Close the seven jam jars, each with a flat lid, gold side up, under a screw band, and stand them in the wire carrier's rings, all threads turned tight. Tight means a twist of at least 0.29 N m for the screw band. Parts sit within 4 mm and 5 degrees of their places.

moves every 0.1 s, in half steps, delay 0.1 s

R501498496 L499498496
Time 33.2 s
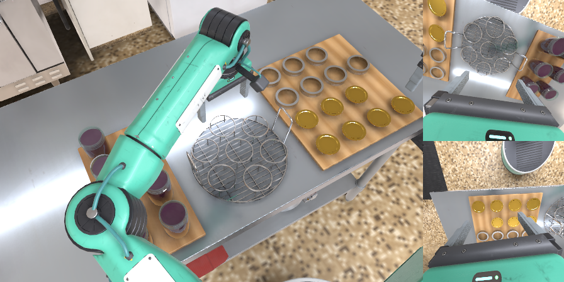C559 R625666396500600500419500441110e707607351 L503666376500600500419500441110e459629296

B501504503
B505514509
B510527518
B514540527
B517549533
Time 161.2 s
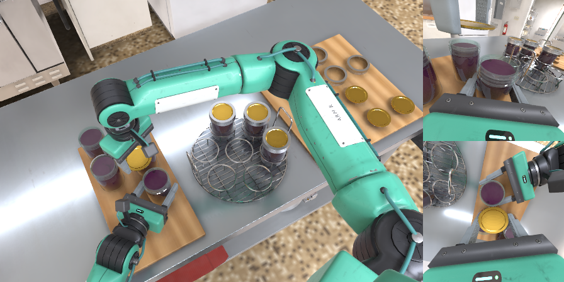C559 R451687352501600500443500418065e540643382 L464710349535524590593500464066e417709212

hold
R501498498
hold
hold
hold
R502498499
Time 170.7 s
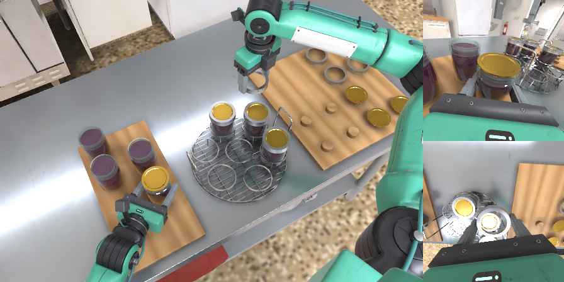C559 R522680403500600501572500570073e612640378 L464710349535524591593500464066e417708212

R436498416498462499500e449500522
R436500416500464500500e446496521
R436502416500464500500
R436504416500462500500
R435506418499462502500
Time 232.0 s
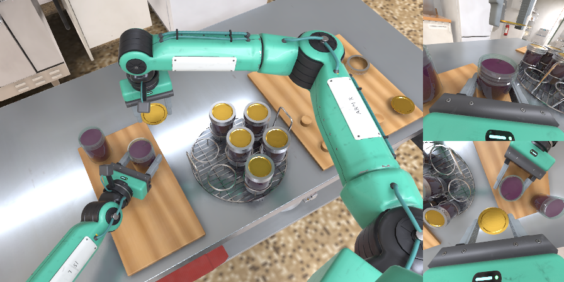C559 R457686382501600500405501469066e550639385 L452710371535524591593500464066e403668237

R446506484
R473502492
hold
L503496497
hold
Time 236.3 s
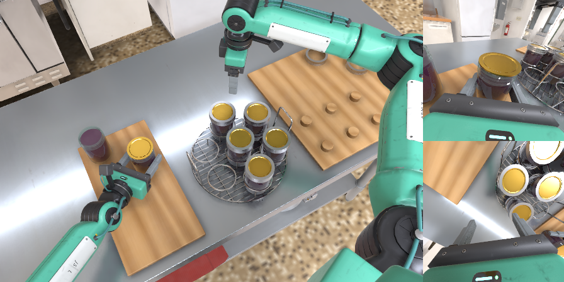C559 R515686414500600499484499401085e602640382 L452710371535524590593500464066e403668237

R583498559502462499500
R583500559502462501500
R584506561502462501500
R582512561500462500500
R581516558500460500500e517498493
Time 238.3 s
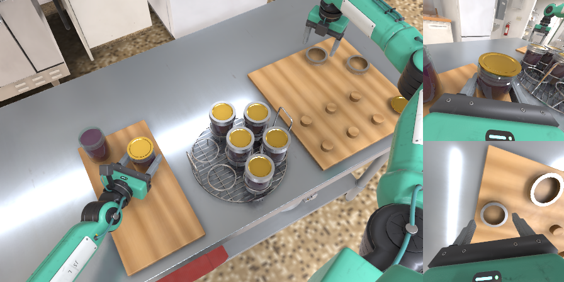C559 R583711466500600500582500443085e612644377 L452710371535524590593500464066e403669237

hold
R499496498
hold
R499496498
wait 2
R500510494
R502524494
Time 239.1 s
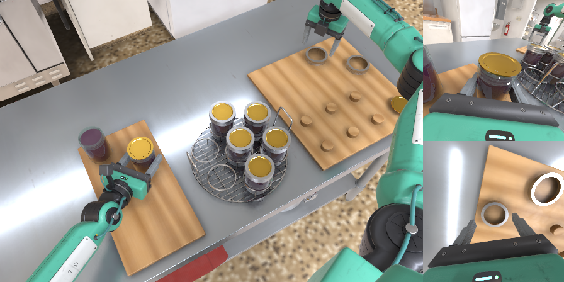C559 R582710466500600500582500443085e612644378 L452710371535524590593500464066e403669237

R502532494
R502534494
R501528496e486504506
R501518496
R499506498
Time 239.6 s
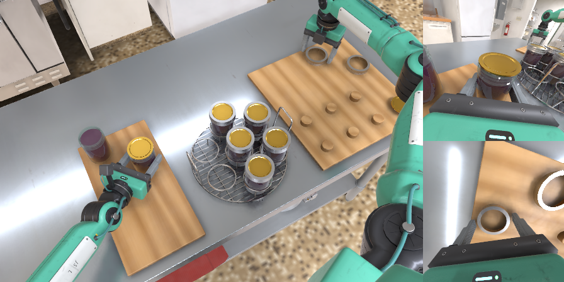C559 R583719466500600500582499443085e611646378 L452710371535524590593500464066e403668237

R499500496
hold
R501496496500500500475
hold
hold
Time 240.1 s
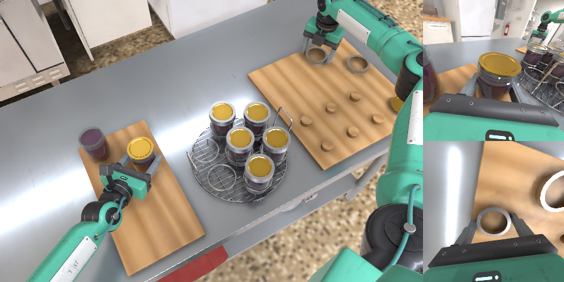C559 R583720466500600500582499443074e611646378 L452710371535524590593500464066e403669237

hold
R499492496
R499474496502496501500
R496452493502492501500
R476440476500482500500
R455438455500474500500
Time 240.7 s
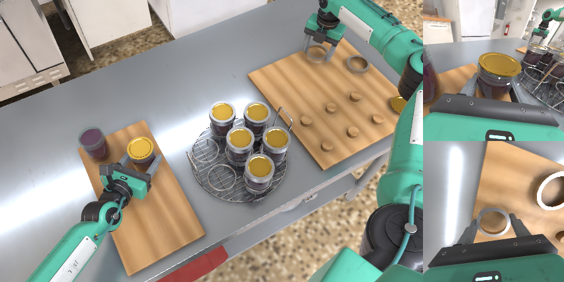C559 R582715465500600500584500445073e613645377 L452710371535524590593500464066e403668237

R438442442500468500500
R433446438499464502500
R428450434498462499500
R427452432498462499500
R426454434500462500500
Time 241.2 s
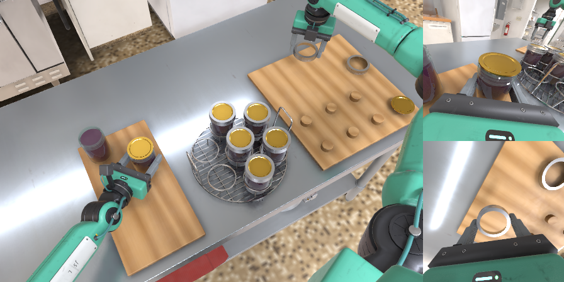C559 R566701451500600501596500472073e620641374 L452710371535524590593500464066e403669237

R428454434499462502500
R426458434498462501500
R425462431498462499500e482494511
R425466431500462500500e476494516
R423470431500462500500e472496517
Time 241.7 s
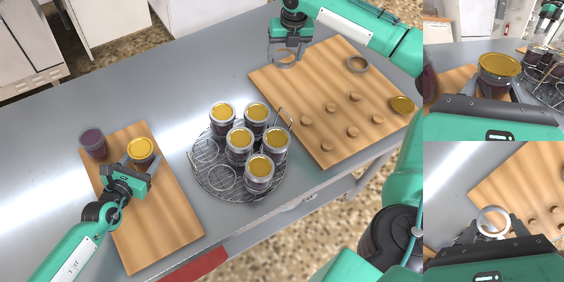C559 R546690434500600500600500508073e619640374 L452710371535524590593500464066e403669237

R422474428500462500500e465498519
R422478428500462500500e461498519
R421484430500462500500e456500522
R421488430498462499500e451500523
R423492429498462499500e447500522
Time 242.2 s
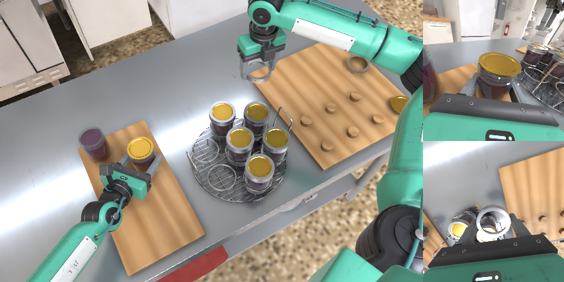C559 R525684415500600501590499543073e611639378 L452710371535524590593500464066e403669237

R422496428499462502500e444500520
R420498427499462502500
R420500427500462500500
R421500430500464500500
R421500430500464500500
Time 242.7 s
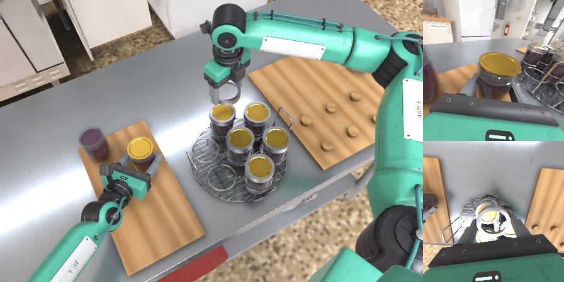C559 R504684396500600500570500572073e596639384 L452710371535524590593500464066e403669237

R421500430500462500500e420498515
R420502427500462500500e419500511
R420502427499462502500e414502507
R422506428499462502500e409504504
R425506431502466501500e415504499
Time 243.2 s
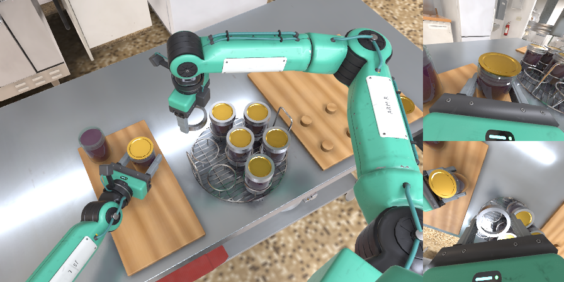C559 R482685378500600500541500591073e574639387 L452710371535524590593500464066e403668237

R429504437502472501500e420506496
R442502449500478500500e430500495
R461502463500486500500
R481498480
hold
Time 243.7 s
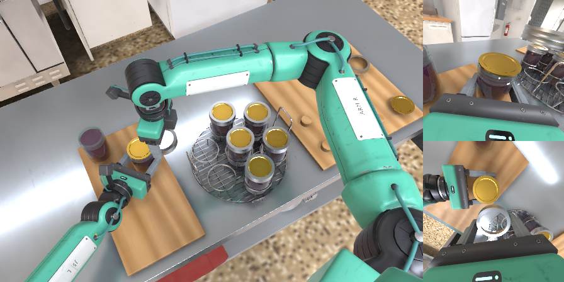C559 R465686363501600500517500599073e555640386 L452710371535524591593500464066e403667237

hold
hold
hold
hold
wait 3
R483504501501500504500
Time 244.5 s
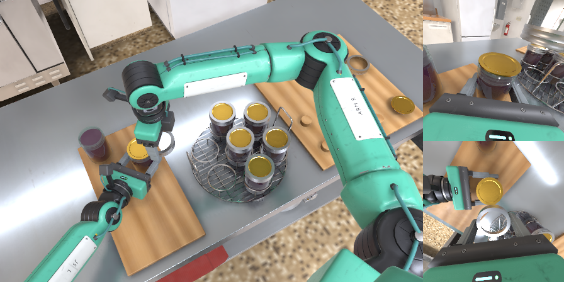C559 R465686362500600500517500599073e555640386 L452710371535524590593500464066e403668237

R463512503501500511500
R448518505502500513500
R445524508502500513500
R456526506502500513500
R474522503503500511500
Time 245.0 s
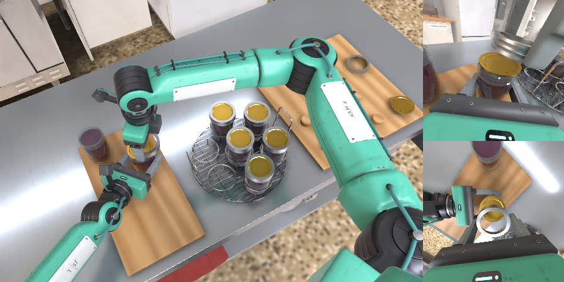C559 R453691365491600501517500599073e550643385 L452710371535524590593500464066e403668237

R488518498501500509500
R495512496501500504500
R496504499
R496500499
R497502497501500496500
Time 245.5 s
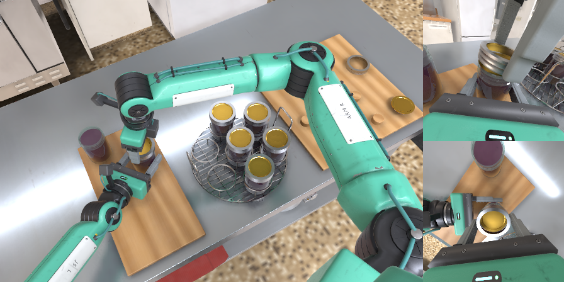C559 R450695365486599502517500599073e549646385 L452710371535524590593500464066e403668237

R497504497500500494500
R499504498497500489500
R501502498498500487500
R501502496498500485500
R503502497498500487500
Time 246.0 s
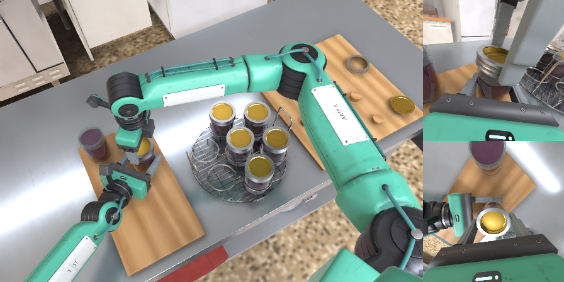C559 R450697365495600501517500599073e545645384 L452710371535524590593500464066e403667237

R503502497499500491500
R503502497
R503502497
hold
hold
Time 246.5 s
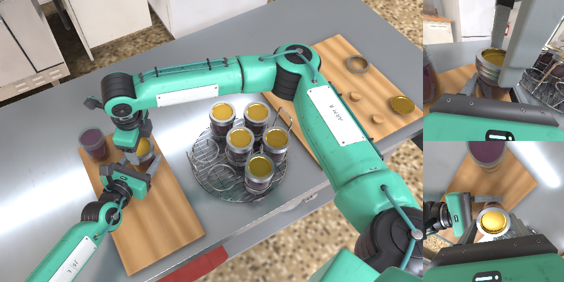C559 R450697365500600500517500599073e542645383 L452710370535524590593500464066e403668237

R503502497500530500500
R503502497500562500500e494500498
R503502497500584500500
R503502497501598498500
R503502497499604498500
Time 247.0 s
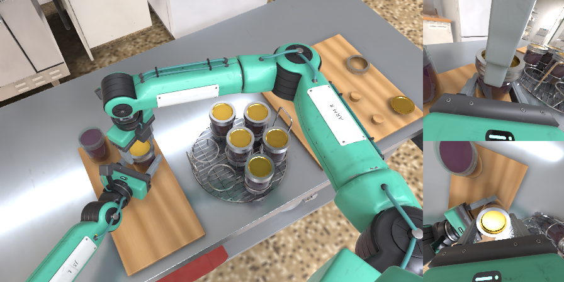C559 R450697365499600500561500579073e542645383 L452710370535524590593500464066e403668237

R503502497498604499500e494506498
R503502497500604500500
R503502497499604498500
R503502497499604498500
R503502497498604499500e494504498
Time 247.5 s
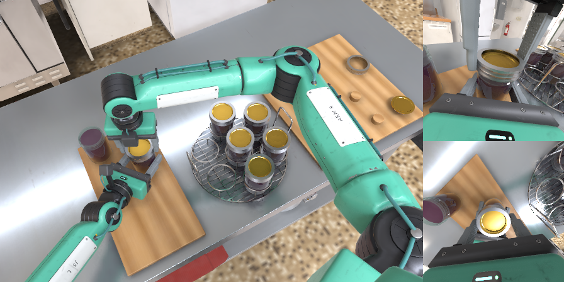C559 R450698365500600500600500495073e542647383 L452710370535524590593500464066e403668237

R503502497498606499500
R503502497498604499500
R503502497498604499500
R503502497498604499500
R501502496498604499500e492504498
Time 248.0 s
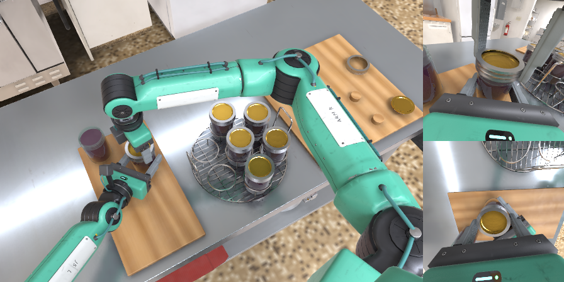C559 R450698365499600501552501415073e542648382 L452710370535524590593500464066e403668237

R501502496498604499500
R501502496498604499500
R503502497498604499500
R503502497498604501500
R501502496498604501500e501510498
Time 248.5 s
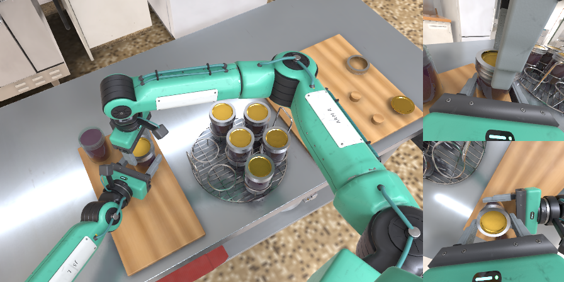C559 R450698365500600501459501409073e542650382 L452710370535524590593500464066e403668237

R501502496498606499500
R501502496498604499500
R501502496498604501500e496508499
R503502497499604502500
R503502497499604502500
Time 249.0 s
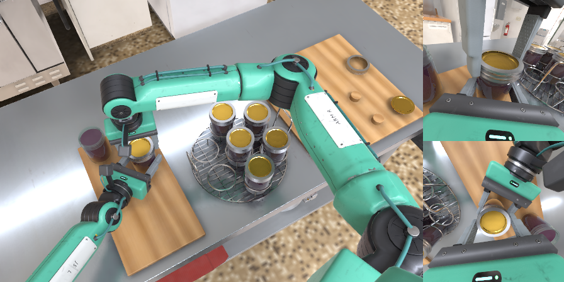C559 R450698365500600500401501483073e541652382 L452710370535524591593500464066e403668237

R501502496500604500500 L502496499500500500500
R501502498500606500500
R501500496500602500500e497510497
R503500497500590500500
R503500497500574500510
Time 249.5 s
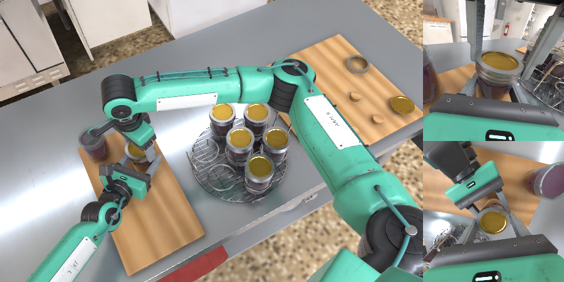C559 R450699365500600500429500570073e541655381 L452710370535524590593500464066e403669237

R503500497500544500509
hold
L503496497
R499498498500494500500
R499498498500470500500
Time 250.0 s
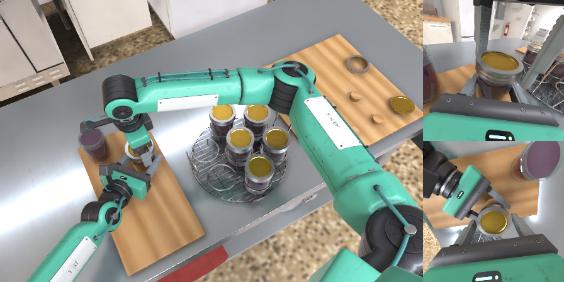C559 R450699365500600500450500587082e542656381 L452710371535524590593500464066e403669237

R501498498500442500500e496488501
R501496498500420500500
R501496498502408501500
R501498496499402502500
R503498497500400500500
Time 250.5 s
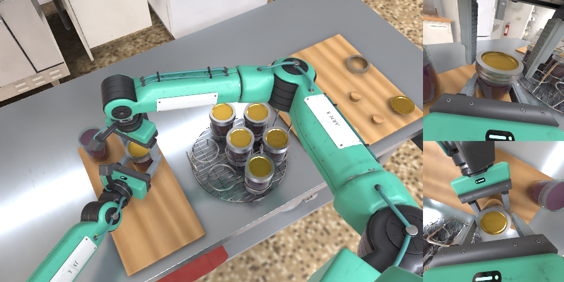C559 R450699365500600500407500538082e541654382 L452710371535524590593500464066e403669237

R502498499500400500500e498488501
R501496498500400500500
R501496498500400500500
R501498498502400501500
R501498498502400501500e496492499
